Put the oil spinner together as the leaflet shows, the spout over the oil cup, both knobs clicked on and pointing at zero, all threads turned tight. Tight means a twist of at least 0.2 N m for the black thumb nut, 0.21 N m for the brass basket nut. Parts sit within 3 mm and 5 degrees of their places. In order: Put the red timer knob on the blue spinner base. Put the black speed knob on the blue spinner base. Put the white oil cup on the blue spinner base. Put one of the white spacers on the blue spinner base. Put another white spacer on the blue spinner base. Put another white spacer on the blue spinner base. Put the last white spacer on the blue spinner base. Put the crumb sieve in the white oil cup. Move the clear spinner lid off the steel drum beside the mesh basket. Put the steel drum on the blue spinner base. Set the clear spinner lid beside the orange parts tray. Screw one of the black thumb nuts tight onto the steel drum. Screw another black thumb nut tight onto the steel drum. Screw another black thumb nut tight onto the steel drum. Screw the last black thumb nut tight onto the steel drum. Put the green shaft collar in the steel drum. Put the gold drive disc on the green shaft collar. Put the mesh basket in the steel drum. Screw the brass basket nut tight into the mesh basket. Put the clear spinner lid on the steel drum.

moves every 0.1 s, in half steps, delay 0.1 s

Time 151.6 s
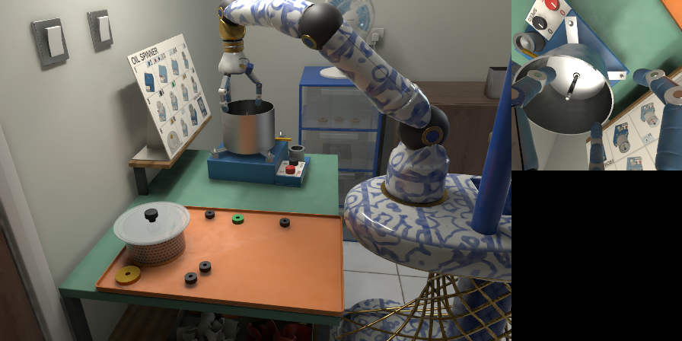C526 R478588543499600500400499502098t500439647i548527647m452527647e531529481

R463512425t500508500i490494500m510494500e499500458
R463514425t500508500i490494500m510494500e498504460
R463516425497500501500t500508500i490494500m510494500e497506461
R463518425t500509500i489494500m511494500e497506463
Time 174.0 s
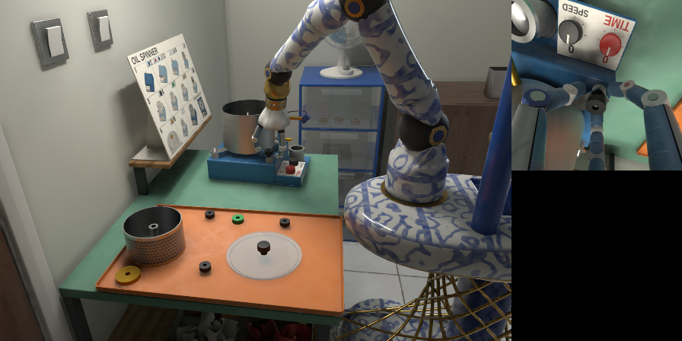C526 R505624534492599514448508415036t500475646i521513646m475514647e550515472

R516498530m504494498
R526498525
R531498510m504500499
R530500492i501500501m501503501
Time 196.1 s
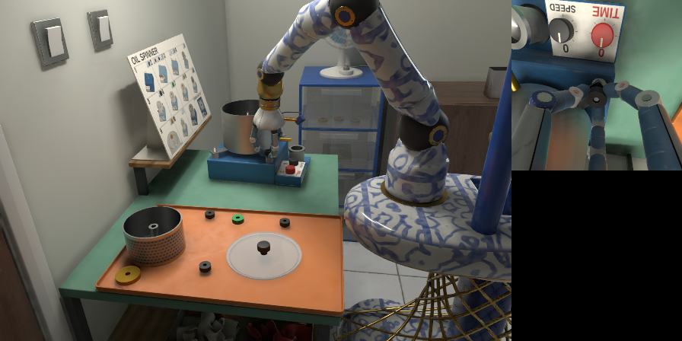C526 R502624534496599513434507425018t500482646i517508646m487509645e544518470

R502498501501512503500t502532478i458486467m528467467
R501498498502512501500t502532478m530472468
R492498498502510501500t500528481i463476467m531501480
R487498500501510503500
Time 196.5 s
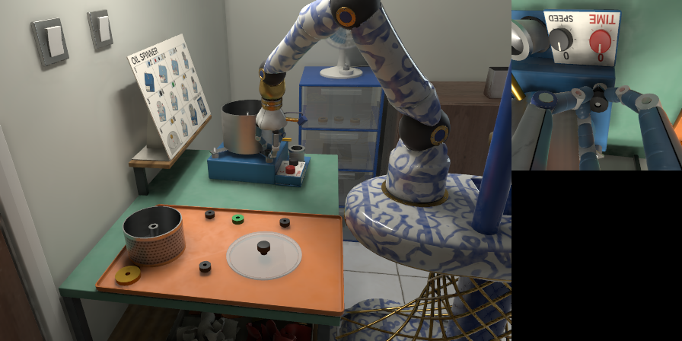C526 R505624534498599513429507430016t500487643i511512645m490485637e544518469

R485498502501510503500
R485498502501508503500
R485498502502508501500
R485498502502508501500
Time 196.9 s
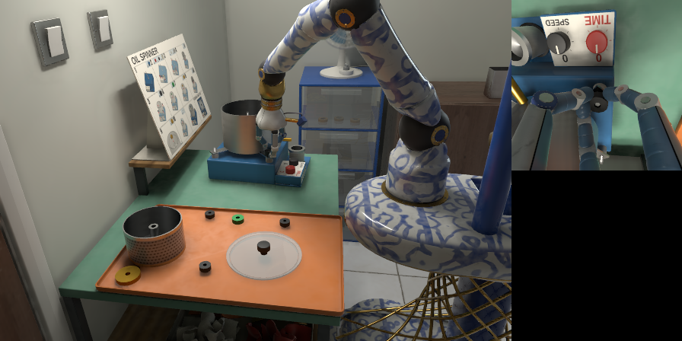C526 R504624534498599513424507435015t500487643i512510645m490486637e544519468

R485498502501508503500
R485498502501508503500
R482498505501508503500t500524484m529503480
R482498505502506501500
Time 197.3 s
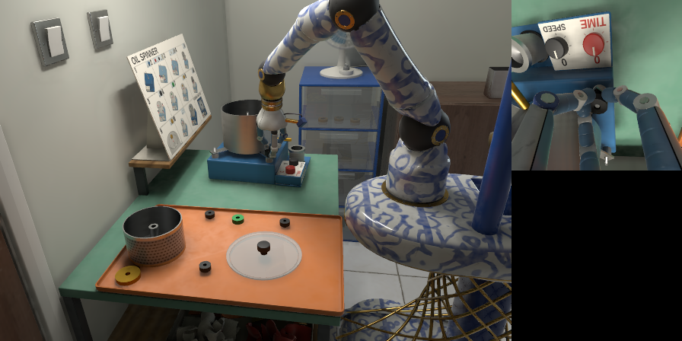C526 R505624533499599513420507441012t500490642i511510645m492485637e543519468

R482498505501506503500
R482498505501504503500
hold
hold
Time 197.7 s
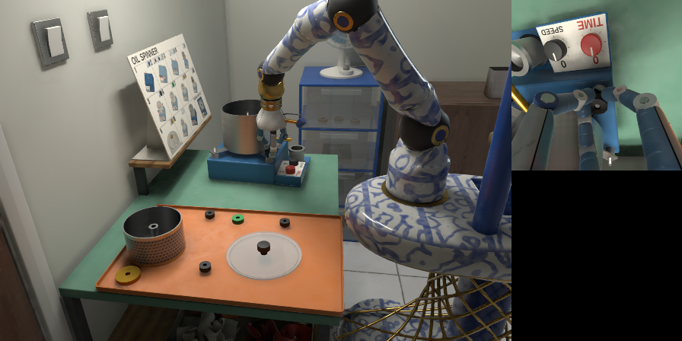C526 R505624533499599513418507443012t500490642i511509645m491485638e543519467

R482484505t500512493i481488487m517500491e499504491
R482474505t500500499i499500500m501500500
R484476505t500500499i501501500m500501500
Rt500501498i500502499m500502499
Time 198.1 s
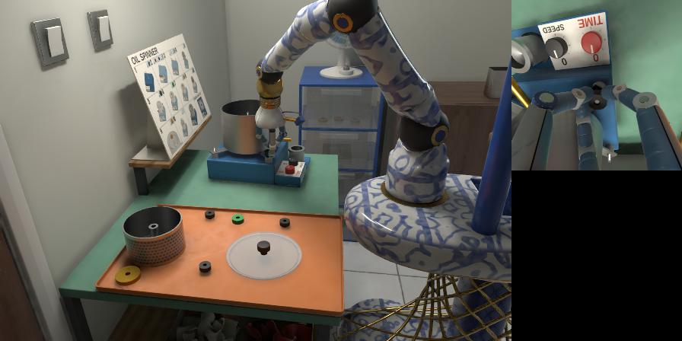C526 R503621534499599513418507443017t500488643i515510647m488484638e543519466

Rt500499500i498501498m500503499
R497498503t500497501i499502499m499503500
Rt500488503i507505500m489516505
R497498503500494500500t500487503i510505500m485525507
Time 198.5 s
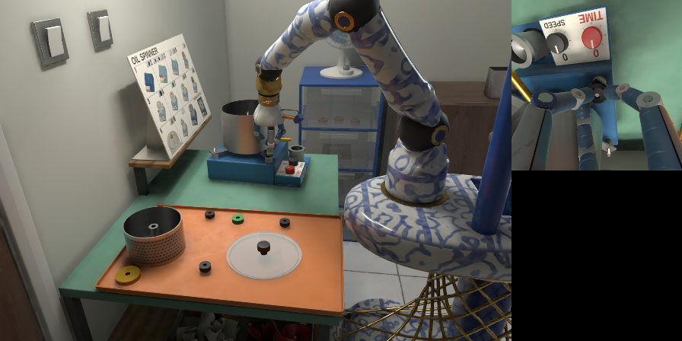C526 R503621533498599514418507443018t500485643i516512645m487488638e544519466

R497498503498456499500t500489503i509503501m481528508
R499500504497416497500t500494502i504500501m482521505
R501498503500396500500m496511502e539472550
R502500501502398501500m504501501
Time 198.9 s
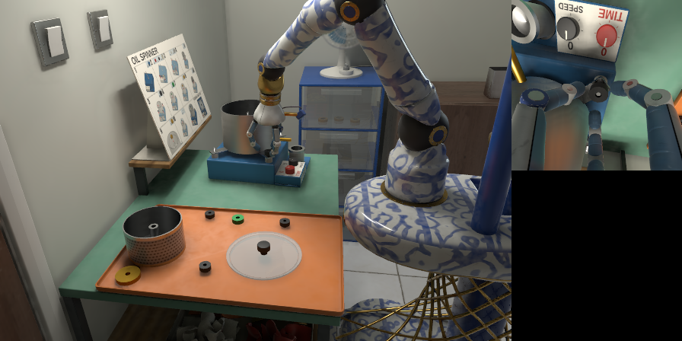C526 R503620534493599511456507410044t500474646i524514646m469517646e549515473

R502512501502434501500m507497500
R502522501
R500516500
R500506500t500499500m501499500
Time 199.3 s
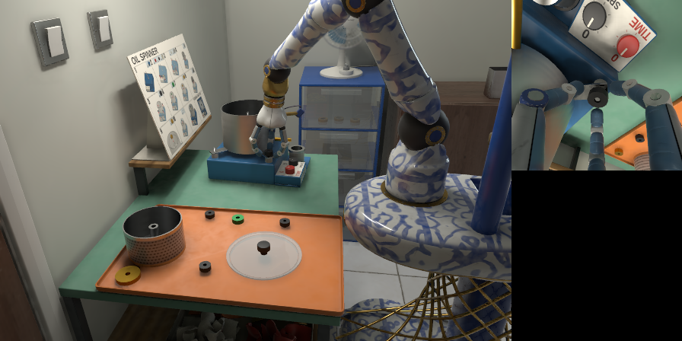C526 R503624534489599509484507402039t500473647i524514646m476514647e551514477

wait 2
R498500499
Rt500506499i494496498m507496498
Rt500516494i481489491m520488491
Rt500527486i468481479m532481479
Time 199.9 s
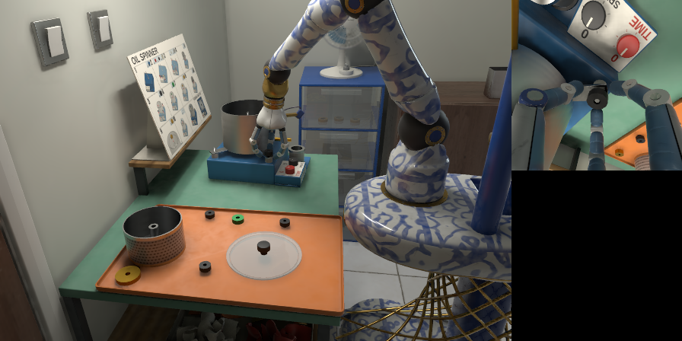C526 R503624534489599509483507402032t500475646i521512645m479512646e551514477

Rt500529482i465480472m534480472
R500498500t500526484m533482473
R500498500499512502500m532483474
R500498500499524502500
